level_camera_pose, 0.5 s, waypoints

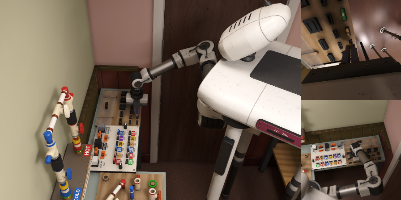R -56 1119 1165, 0 100 -1, 100 0 -3, 4. Base. Camera 1156, 1 66 75, 100 -1 0
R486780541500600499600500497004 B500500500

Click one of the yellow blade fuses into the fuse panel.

R477766522500600499600500497000
